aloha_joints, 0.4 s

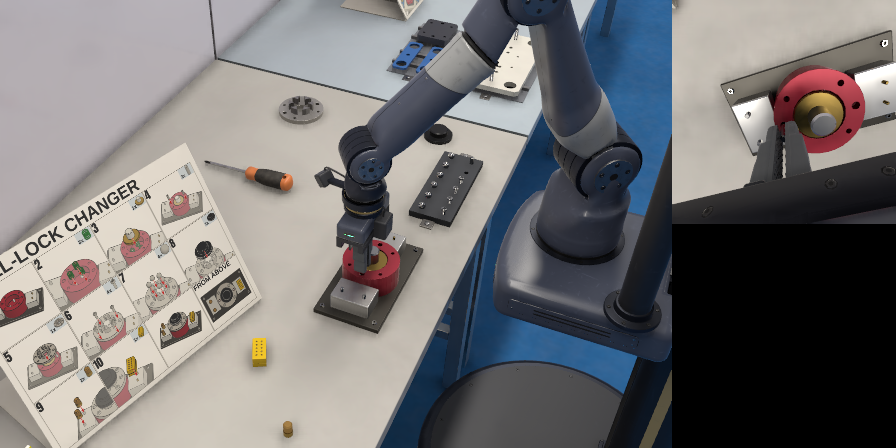R joints -37 33 101 0 46 38, 373 237 82, -1 0 -100, -1 -100 0, 7. Torso joints 535. Base. Camera 5 1190 1069, 30 -69 -66, -91 -40 0
[-0.644, 0.576, 1.766, 0.004, 0.805, 0.655, 0.06, 0.535, 0.000, 0.000, 0.000]

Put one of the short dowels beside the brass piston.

[-0.643, 0.583, 1.768, 0.004, 0.795, 0.654, 0.00, 0.535, 0.000, 0.000, 0.000]
